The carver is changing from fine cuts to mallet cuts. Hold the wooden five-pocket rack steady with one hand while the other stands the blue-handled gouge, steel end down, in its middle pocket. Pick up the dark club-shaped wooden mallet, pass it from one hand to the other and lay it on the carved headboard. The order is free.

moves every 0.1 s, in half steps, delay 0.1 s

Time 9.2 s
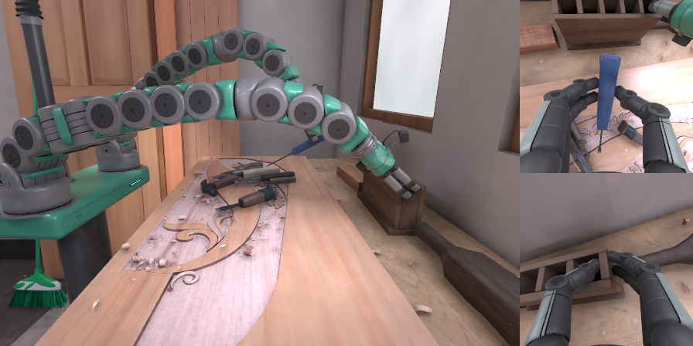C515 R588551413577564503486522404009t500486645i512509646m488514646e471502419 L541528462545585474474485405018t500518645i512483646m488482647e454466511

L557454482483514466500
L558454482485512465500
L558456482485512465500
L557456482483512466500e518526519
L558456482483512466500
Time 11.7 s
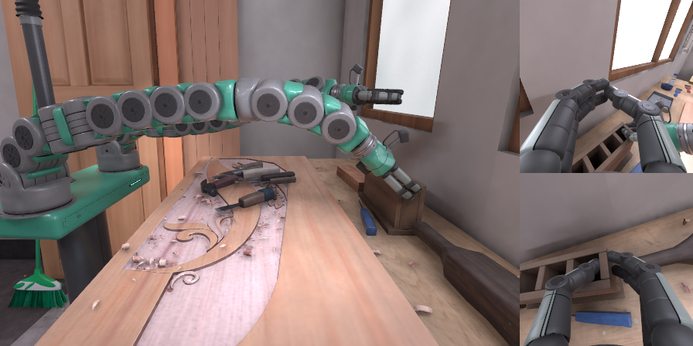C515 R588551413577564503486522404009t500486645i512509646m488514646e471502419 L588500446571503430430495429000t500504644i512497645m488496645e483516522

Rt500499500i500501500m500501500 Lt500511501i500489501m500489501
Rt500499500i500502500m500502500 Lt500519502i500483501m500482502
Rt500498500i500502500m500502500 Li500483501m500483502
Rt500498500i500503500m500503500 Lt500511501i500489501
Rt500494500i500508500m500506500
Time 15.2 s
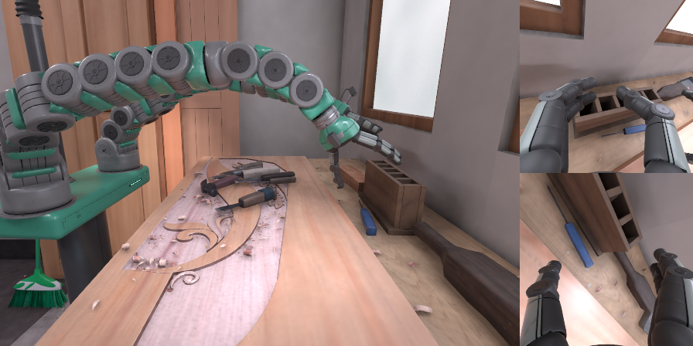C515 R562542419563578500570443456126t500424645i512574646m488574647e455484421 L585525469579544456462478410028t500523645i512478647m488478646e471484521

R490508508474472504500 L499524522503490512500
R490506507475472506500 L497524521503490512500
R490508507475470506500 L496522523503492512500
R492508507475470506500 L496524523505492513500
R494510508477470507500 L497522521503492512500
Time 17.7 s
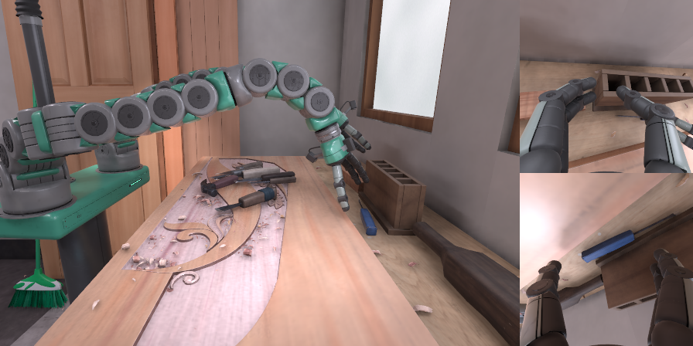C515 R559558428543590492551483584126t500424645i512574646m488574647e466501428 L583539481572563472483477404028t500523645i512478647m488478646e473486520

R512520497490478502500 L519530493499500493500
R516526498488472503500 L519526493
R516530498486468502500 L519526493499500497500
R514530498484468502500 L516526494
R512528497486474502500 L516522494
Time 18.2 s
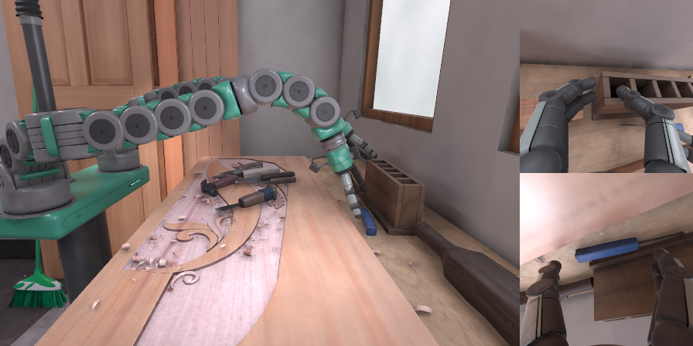C515 R563564427543590492530494595126t500424645i512574646m488574647e470506428 L588546479575560472482477404028t500523645i512478647m488478646e476494518

R512524499490480502500 L516518494
R512524499496488500500 L515518496
R512524497498496499500 L511520496
R512522499
R512522497 L503500499
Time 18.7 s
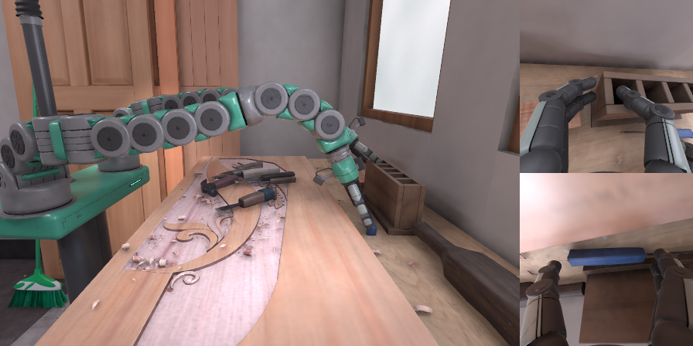C515 R566571426543590492518500598126t500424645i512574646m488574647e473512429 L592551478575560472482477404028t500523645i512478647m488478646e479503517

R512522497
R510522498
R504514500
hold
R500500500
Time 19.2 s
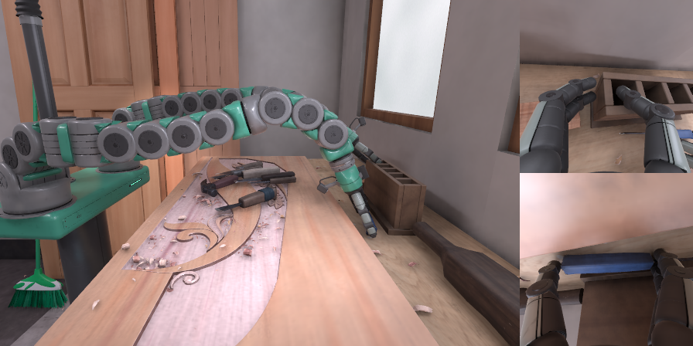C515 R568575426543590492518500598126t500424645i512574646m488574647e475517430 L592551478575560472482477404028t500523645i512478647m488478646e480503517

Rt500503500i500497500m500498500 Lt500498500i500503500m500502500
Rt500505500i500495500m500495500 Lt500496500i500505500m500505500
R500500500t500505500i500495500 Lt500496500i500505500
Rt500505500i500495500m500496499 Lt500496500i500505500m500505500
Rt500502500i500495500m500499499 Lt500496500i500505500m500505500
Rt500500501i500499500 Lt500496500i500505500m500505500
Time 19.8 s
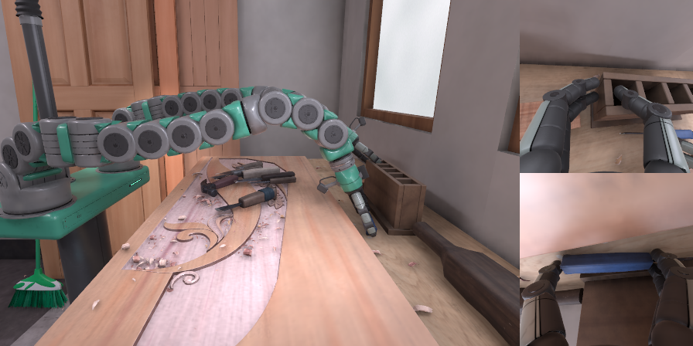C515 R568575426543590492518500598123t500429645i512570646m488569647e475517430 L592550478575560472482477404020t500519645i512483647m488482646e480503517

Rt500505502i500496502m500496502 Lt500496500i500505500m500505500
Rt500510503i500493503m500492503 Lt500495500i500505500m500501500
Rt500513503i500490503m500490503 Li500505500
Lt500499499i500502499m500502499
Rm500490503 Lt500495498i500505498m500506498
Ri500489503 Lt500491496i500507496m500509497
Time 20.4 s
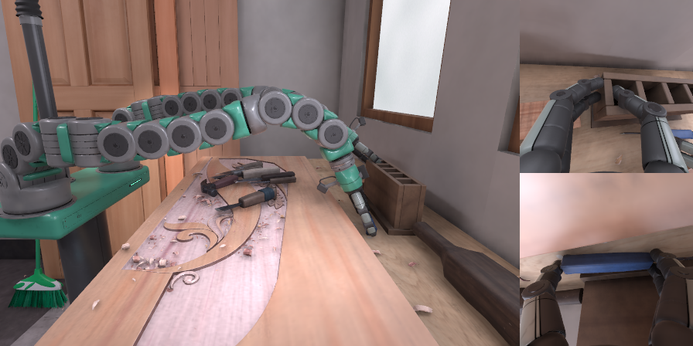C515 R568575426543590492518500598121t500431646i512569647m488569647e475517430 L592550478575560472482477404011t500515646i512488647m488486647e480503517

Li500507497
Lt500493497m500507498
Li500506498
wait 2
R497482501
R491460500
R483442499500504500500e489462500
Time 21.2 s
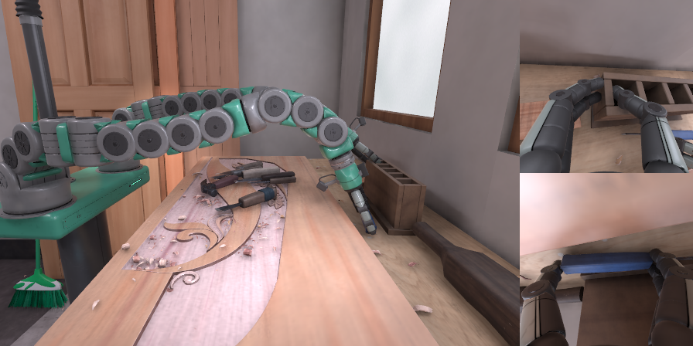C515 R568573426543590492518500598121t500431646i512569647m488569647e475516430 L592551478575560472482477404009t500514645i512489647m488487647e480503517

R475436497499510502500e484456502 Lt500492497i500507497m500508497
R467434500501518503500 Lt500491496i500508497m500509497
R459438494504526506500 Lt500490496i500509497
R459462493505532509500
R464484488505536509500 Li500508497
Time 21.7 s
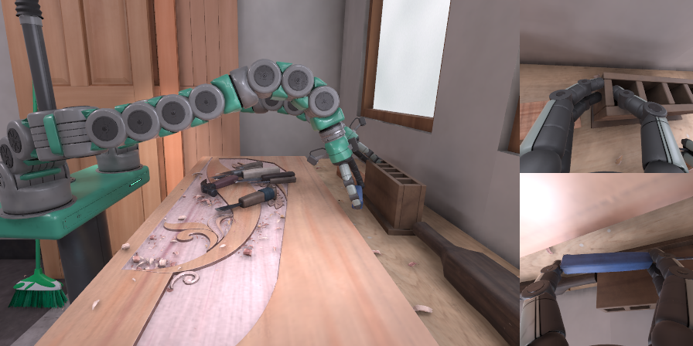C515 R559557425539591487533499594121t500431646i512568647m488568647e470503430 L592551478575560472482477404009t500514645i512489647m488487647e480504517

R464496488507536510500 Lt500491496i500507497m500508497
R464498488507536510500 Lt500490496i500508497m500509497
R466498487507538508500
R470498489507538508500e502474510
R470496489507536508500i500491502m500490502e502462516
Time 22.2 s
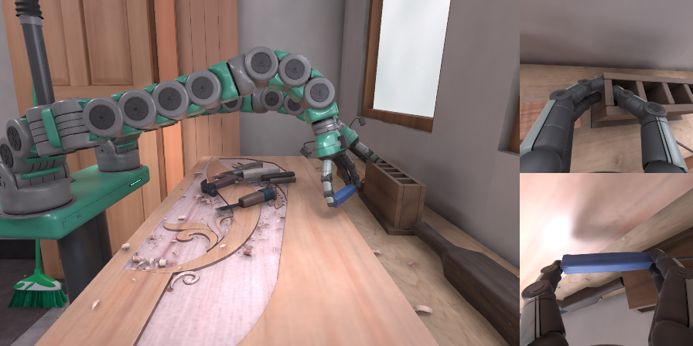C515 R550556421527595481564497577121t500431646i512568647m488568647e468496432 L592551478575560472482477404009t500514645i512489647m488487647e480504517

R468496492506536507500
R469498490506536507500 Lt500491497i500507497m500508497
R474500490506536507500 Lt500490496i500508497m500509497
R474500490506538507500e507488510
R478500490506538505500e506484511
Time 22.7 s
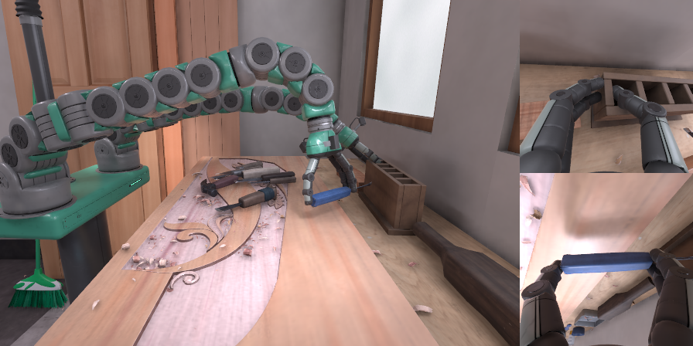C515 R541555419514597480586498551121t500431646i512568647m488568647e468489434 L592551478575560472482477404009t500514645i512489647m488487647e480503517

R479500493505538502500e505494504 Lt500492496i500507497m500508497
R482502492505538502500e505504498 Lt500493497i500506497m500507497
R484502493505536502500e506506496 Lt500492497i500507497m500508497
R484502493505536502500 Lt500491496i500508497
R484504491504538502500 Lt500492497i500507498
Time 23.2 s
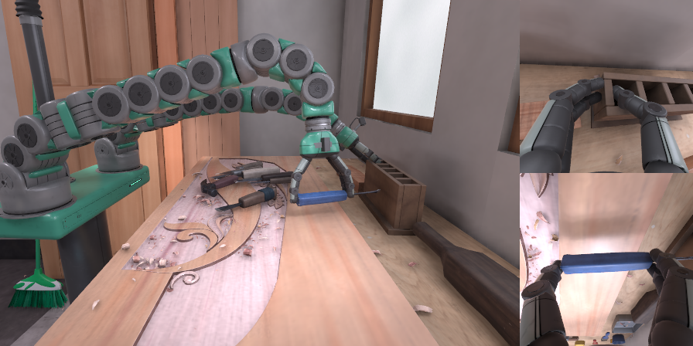C515 R536556416506598482598498518121t500431646i512568647m488568647e469487435 L592551478575560472482477404009t500514645i512489646m488487647e480503517

R489504495504538500500 Lt500491496i500508497
R491504496504538500500 Lt500490496m500509497
R490504493504538500500
R488504497503536499500
R489504495503536499500
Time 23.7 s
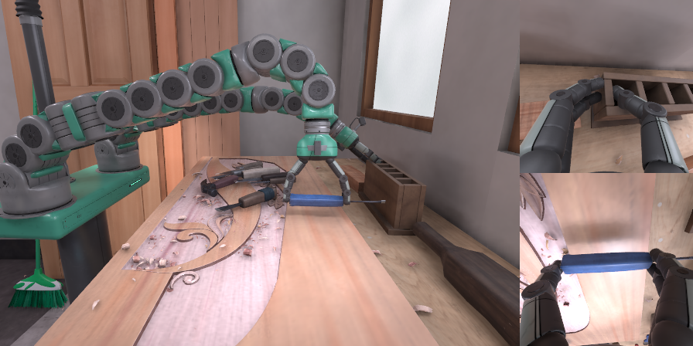C515 R533557415500599486598498483121t500431646i512568647m488568647e471489434 L592551478575560472482477404009t500514645i512489647m488487647e480503517

R490504493504538500500
R492504494504538500500
R492502494504538500500
R491504496504536500500
R489504495504536500500e494492484
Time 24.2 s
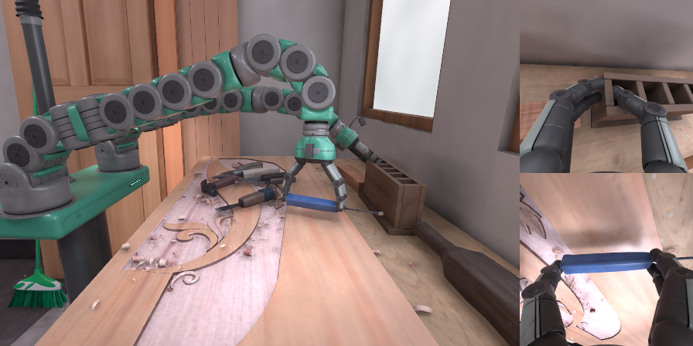C515 R530558414496599490586498450121t500431646i512568647m488568647e471490432 L592551478575560472482477404009t500514645i512489647m488487647e480503517

R487504494503538499500
R490504493503536499500
R493508497504532500500
R495516496503526499500 Lt500491496m500508497
R500524500501520498500 Lt500490496m500509497
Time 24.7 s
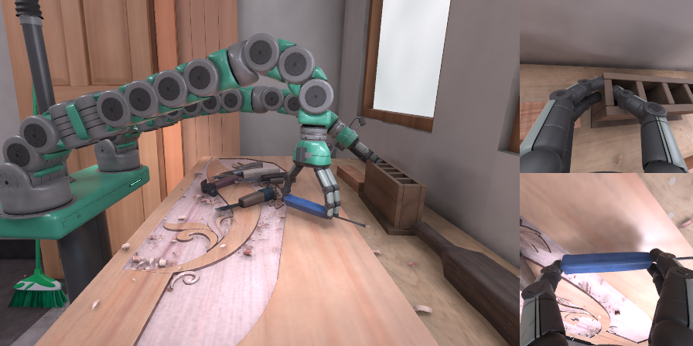C515 R527560412494600495566500425121t500431646i512568647m488568647e470489429 L592551478575560472482477404009t500514645i512489647m488487647e480503517

R500524500500516500500
R497520501500512500500
R499512502500508500500
R500504500
hold
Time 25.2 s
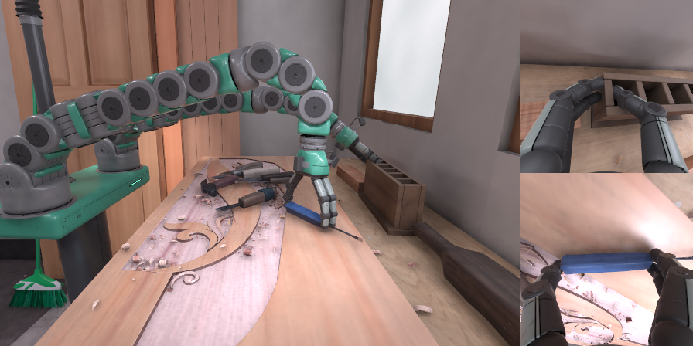C515 R527565412494600496556500417121t500431646i512568647m488568647e470490429 L592551478575560472482477404009t500514645i512489647m488487647e480504517

hold
Rt500506501i500496501m500495501
Rt500499500i500500501m500500501
Ri500501500m500501500
Rt500499500i500501500m500501500
Rt500498501i500502500m500502500
Rt500497500i500503500m500503500
Ri500503500
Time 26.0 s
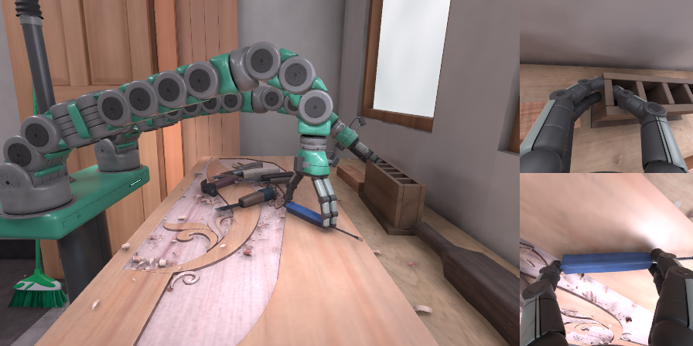C515 R527565412494600496556500417126t500427646i512571647m488571647e470490429 L592551478575560472482477404009t500514645i512489647m488487647e480503517

hold
R500488500t500499500m500501500
R500470500
R500460500500494500500t500506500i500495500m500495500
R499464502500484500500t500512500i500489500m500488500
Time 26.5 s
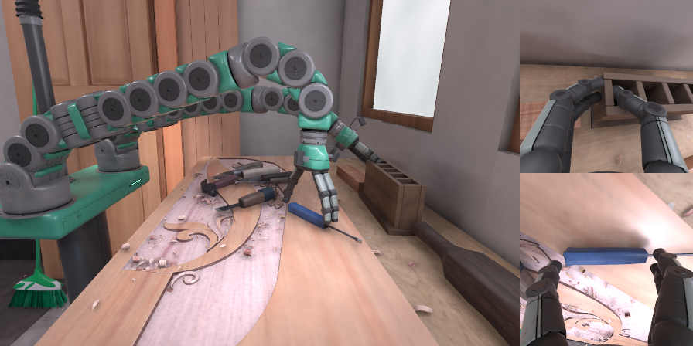C515 R527560412494600496557500418126t500425646i512573647m488574647e470490429 L592551478575560472482477404009t500514645i512489647m488487647e480503517

R499474502500474500500t500511500i500489500m500489500
R497488501500466500500t500510499i500490499m500490499
R498498499500464500500t500507500i500490500m500489500
R499500502500462500500t500506500i500489500m500489500
R499498502500462500500t500505500i500488500m500488500
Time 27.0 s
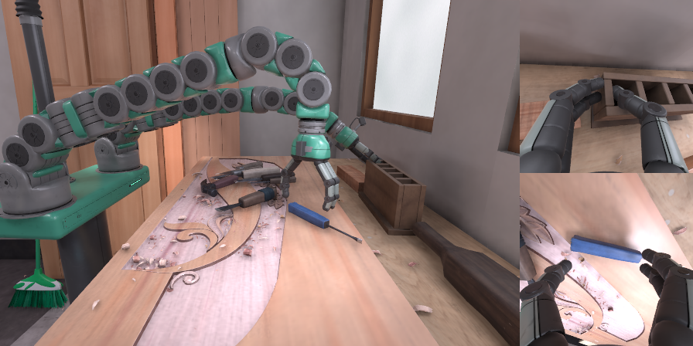C515 R527556413496600494577500436098t500441646i512556647m488556647e469485429 L592551478575560472482477404009t500514645i512489647m488487647e480504517

R497498501500462500500t500506500i500489500m500489500
R499498502500460500500t500507500i500489500m500489500
R499498502500460500500t500508500i500488500m500488500
R499500502500462500500t500509500i500488500m500488500
R497500501500462500500t500509500i500488500m500488500
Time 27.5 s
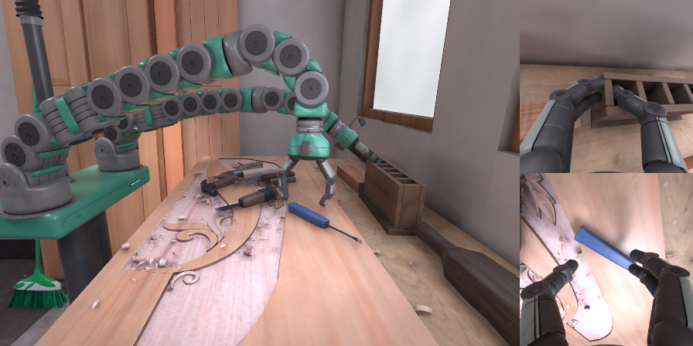C515 R527556413498600493595500469071t500451646i512539647m488539647e467482429 L592551478575560472482477404009t500514645i512489647m488487647e480503517

R497500501500462500500t500509500i500495500m500495500
R497498501500462500500t500509500i500495500m500495500
R497498501500462500500t500511500
R499498502500462500500t500501499i500497499m500497499
R499500502500460500500t500505499i500494499m500494499
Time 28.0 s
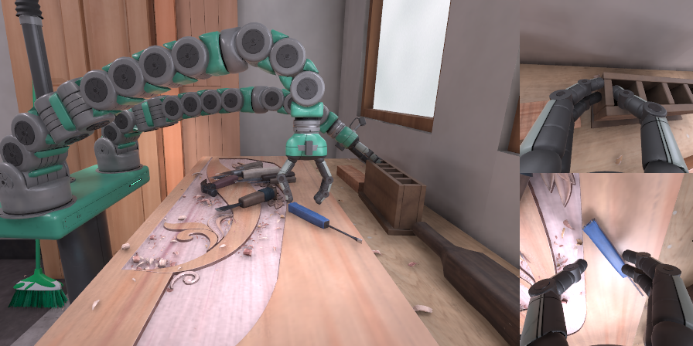C515 R526556413501600493600500504048t500465646i512530647m488530647e464479429 L592551478575560472482477404009t500514645i512489647m488487647e480503517

R497500501500460500500t500504500i500499500m500499500
R497498501500462500500t500504500i500499500m500499500
R499498502502462501500t500508499i500496499m500497499
R500500500502464501500t500502500i500502500m500502500
R497502501500466500500
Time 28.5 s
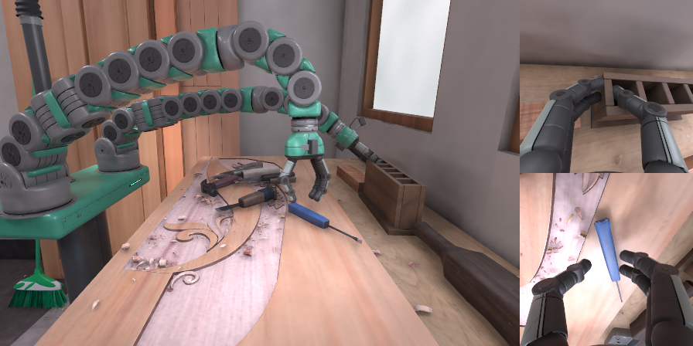C515 R526555414503600494592500540037t500471645i512526646m488526646e462477428 L592551478575560472482477404009t500514645i512489647m488487647e480504517

R499500502500470500500i500503501
R499500502500476500500
R500500500500486500500t500499500
hold
hold
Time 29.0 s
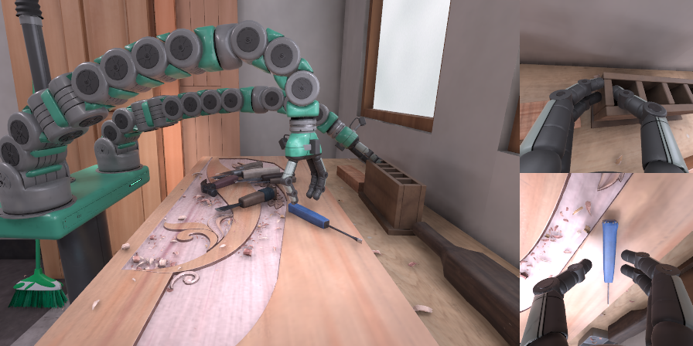C515 R526555414504600494581500558041t500470645i512529647m488528646e461476428 L592551478575560472482477404009t500514645i512489647m488487647e480504517

Rt500501500i500499500
Rm500499500
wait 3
R504516502500506500500t500501500i500499500
R507530503500510500500t500505499i500496499m500497500
R506536505500510500500t500501500i500498500m500499500
R505536504500506500500t500504499i500496499m500496499
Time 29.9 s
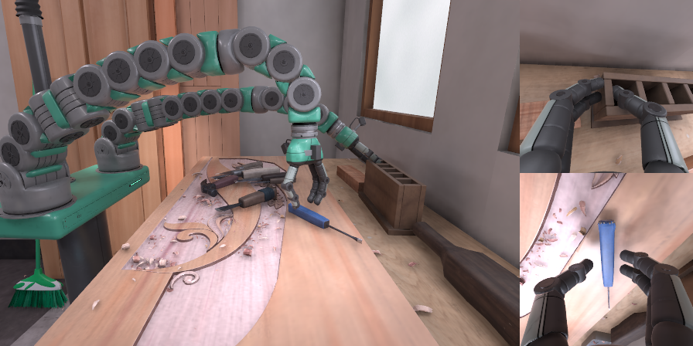C515 R527559414504600494584500554036t500473645i512526646m488527646e462478428 L592551478575560472482477404009t500514645i512489647m488487647e480503517

R502532501t500499500i500500501m500500501
R500526500500502500500i500501500
R500514500m500501501
Rt500499501
hold
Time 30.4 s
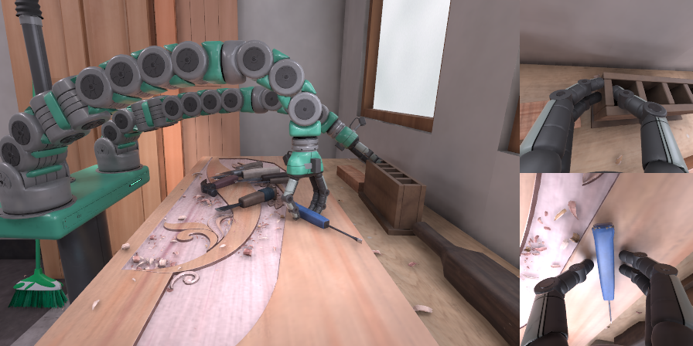C515 R527566415503600494586500552036t500473645i512526646m488526647e464482428 L592551478575560472482477404009t500514645i512489647m488487647e480503517

Rt500504500i500496500m500494499
Rt500505500
Rt500505500i500496500m500494500
Rt500505500i500496500m500495500
Rt500505500i500496500m500496500
Rt500505500i500496500m500495500
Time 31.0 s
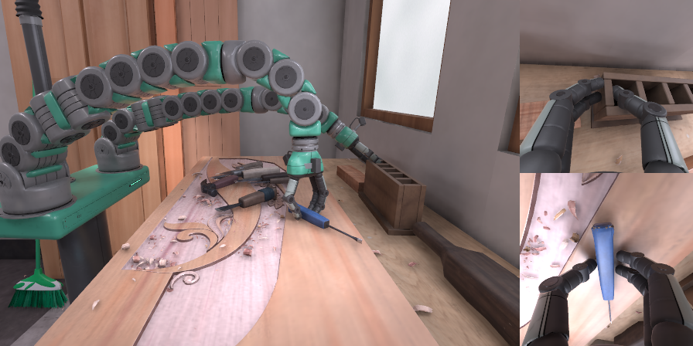C515 R527566415504600494586500552025t500478645i512521646m488520647e464481428 L592551478575560472482477404009t500514645i512489647m488487647e480503517

Rt500502500i500496500m500495500
Rt500499500i500496500m500500499
Rt500503499i500499500m500498499
Rt500508497i500498499m500496498
Rt500512496i500496498m500493498
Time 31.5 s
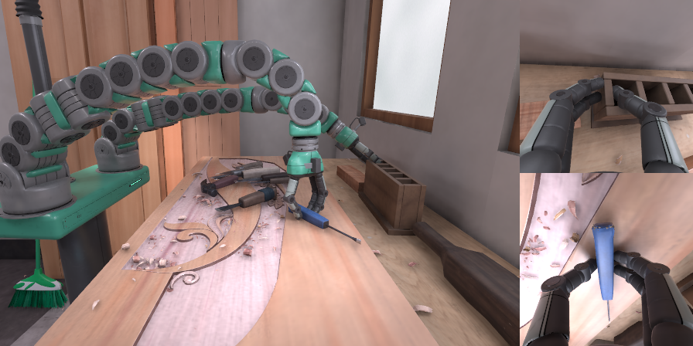C515 R527566415504600494586500552021t500480646i512517647m488518646e464481428 L592551478575560472482477404009t500514645i512489647m488487647e480503517

Ri500494498m500492498
Ri500493498
hold
hold
R500480500503502499500
R502456501506506496500
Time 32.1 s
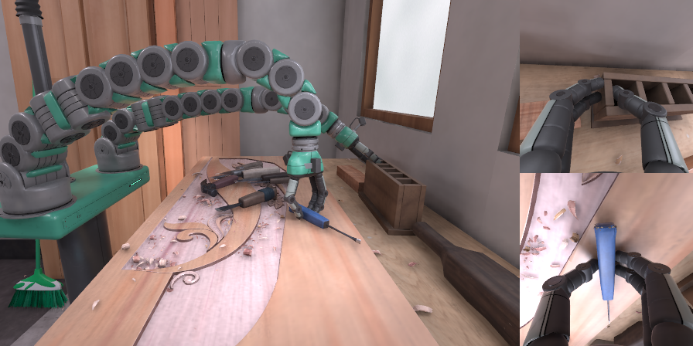C515 R527566415504600494586500552018t500482645i512518646m488518647e464481428 L592551478575560472482477404009t500514645i512489647m488487647e480503517

R504432502511512494500
R507420503519516493500
R517428506524520491500
R530444511527522488500
R533458515527524488500
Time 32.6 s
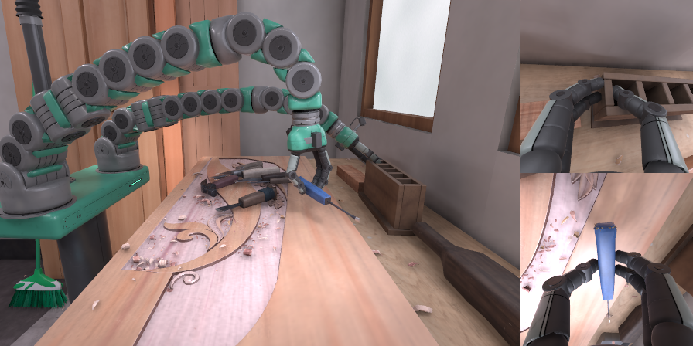C515 R530549416510599506591488540018t500482645i512518646m488518647e461474423 L592551478575560472482477404009t500514645i512489647m488487647e480503517

R535460516527524488500 Lt500492497m500508497
R536458516525524487500 Lt500491496m500509496
R535460516525524487500 Lm500509497
R536460518527522488500 Lt500490496
R535460514527522488500
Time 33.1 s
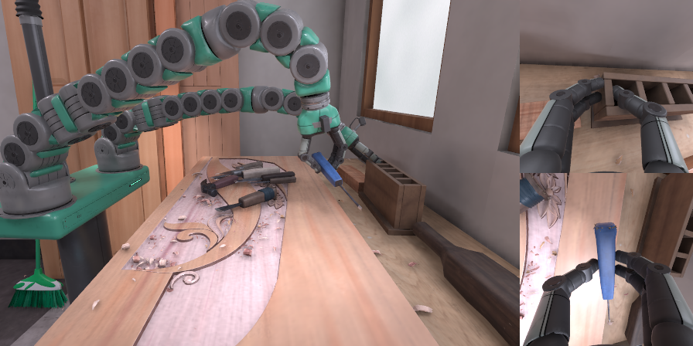C515 R539537421524593526595471515018t500482645i512518646m488518647e461476416 L592551478575560472482477404009t500514645i512489647m488487646e480503517

R535464516527524488500
R535464516527524488500
R536462516526524486500
R534464517526524486500
R533462519527524488500
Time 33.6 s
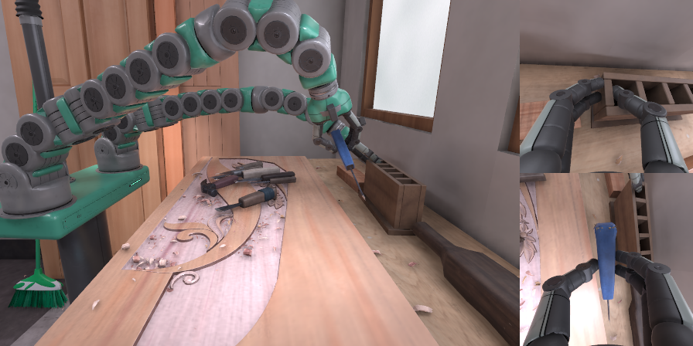C515 R549527425541581541591461486018t500482645i512518646m488518647e460478413 L592551478575560472482477404009t500514645i512489647m488487647e480503517

R534458517527524488500
R535460516525524487500
R534462517525524487500
R536460518526524486500
R534462517526524486500
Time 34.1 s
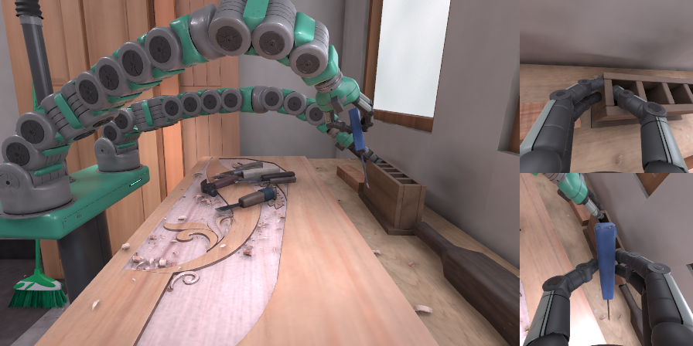C515 R559516430559565548580459456018t500482645i512518646m488518647e457475413 L592551478575560472482477404009t500514645i512489647m488487647e480503517

R533464519525524487500
R536460518525526487500
R535462520527526488500
R535464520525524487500
R535468520525524487500
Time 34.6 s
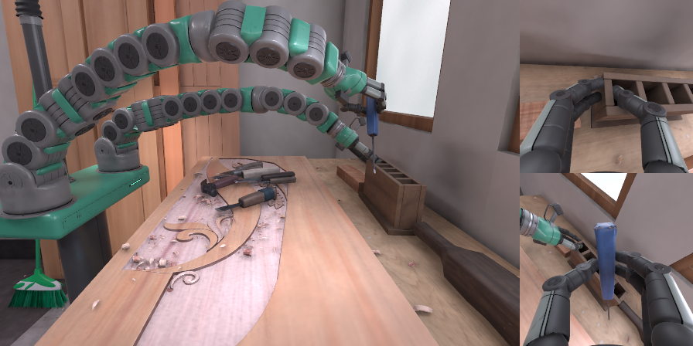C515 R569505435576545547563465430018t500482645i512518646m488518647e454472418 L592551478575560472482477404009t500514645i512489647m488487647e480503517

R535478520525524487500
R536488523525524487500
R537494521526524486500
R537502521526526486500
R537510521525526487500
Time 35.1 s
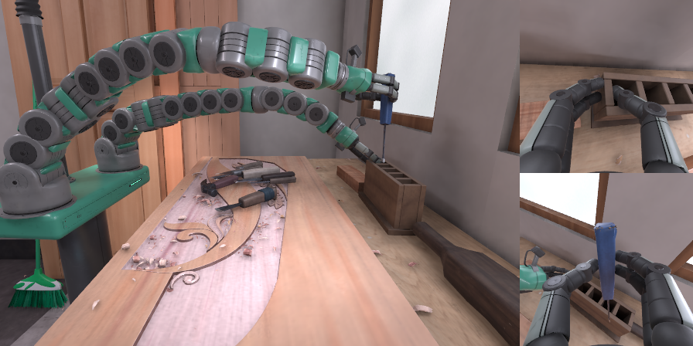C515 R579499440589525537543479412018t500482645i512518646m488518647e455475426 L592551478575560472482477404009t500514645i512489647m488487647e480503517

R536514523525524489500
R533514519522522490500
R526510516517518492500
R517504510512512492500
hold
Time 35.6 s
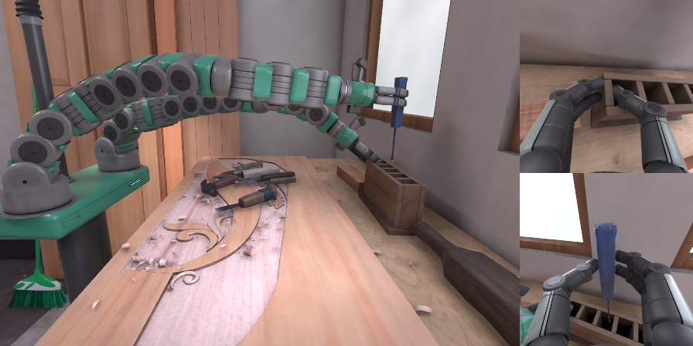C515 R588502445597510522523496403018t500482645i512518646m488518647e458487439 L592551478575560472482477404009t500514645i512489647m488487647e480503517

R502500505501502498500
hold
hold
R499518497t500508497i500492497m500491497
R500538500
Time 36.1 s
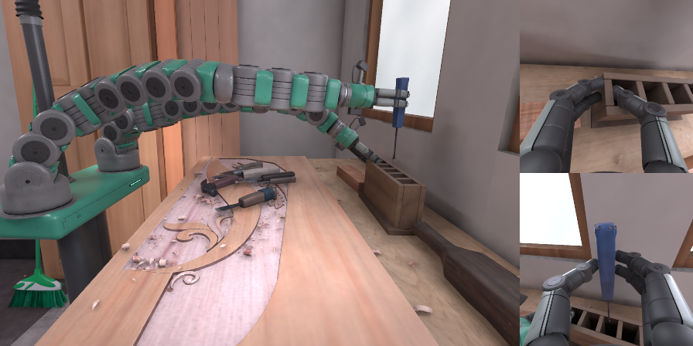C515 R589502445598508520520498402018t500482645i512518646m488518647e459489442 L592551478575560472482477404009t500514645i512489647m488487647e480503517

R500556500
R500568500 Lt500492497m500508497
R500578500 Lt500490496m500509497
R500584500
R500580500
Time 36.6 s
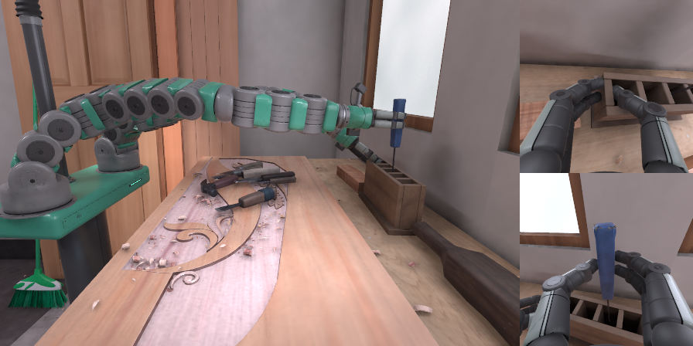C515 R589517445598508520520498402018t500482645i512517646m488517647e460503446 L592551478575560472482477404009t500514645i512489647m488487647e480503517

R501566503
R505550504499502502500
R509532509496502505500
R512520508495500506500
R510514507495500506500t500507498i500495498m500494498
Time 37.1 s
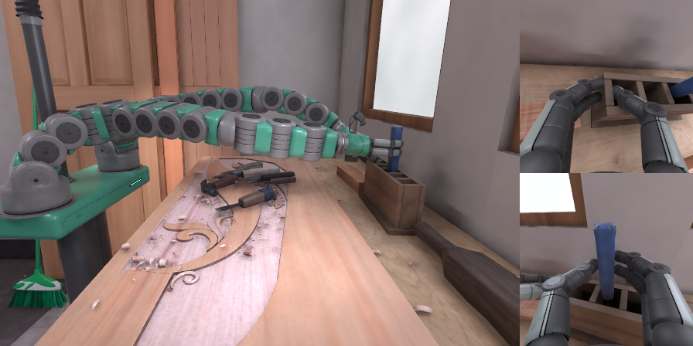C515 R590533446598510519520497402018t500482645i512517646m488517647e462517451 L592551478575560472482477404009t500514645i512489647m488487647e480503517

R505508504496500505500t500502499i500498499m500498499
R502504505t500499500i500501500m500501500
Rt500499500i500501500m500501500 Lt500494498i500506498m500507498
Rt500498500i500502500m500502500 Lt500493497i500507497m500507497
Rt500498500i500503500m500503500 Lt500491496m500508497
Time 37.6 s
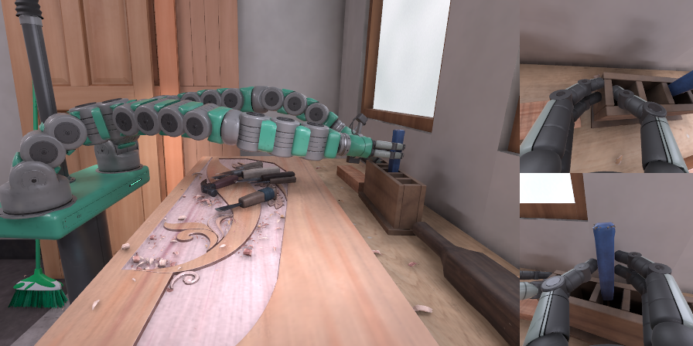C515 R591535447597513519520495402021t500480645i512519646m488518647e463516451 L592551478575560472482477404009t500514645i512489647m488487647e480503517

Rt500494500i500506500m500507500 Lt500490496i500508497m500509497
Rt500491500i500510500m500510500
Rt500492500i500508500
hold
hold
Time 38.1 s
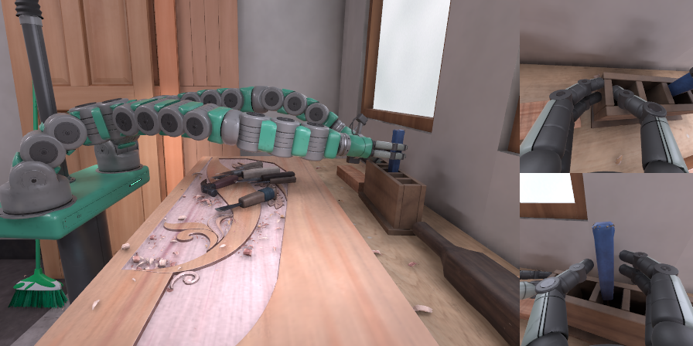C515 R591535447597513519520495402039t500472646i512527646m488527647e463516451 L592551478575560472482477404009t500514645i512489647m488487647e480503517

hold
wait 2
R483494494e485480493 Lt500495498i500504498m500505498
R467488491t500503500i500498501m500497500e471464487 Lt500501500i500501500m500501500
R464486492t500505500i500496501m500495500 Li500499500m500499500
R467486490t500505500i500496500m500495500 Lt500502500i500498500m500498500
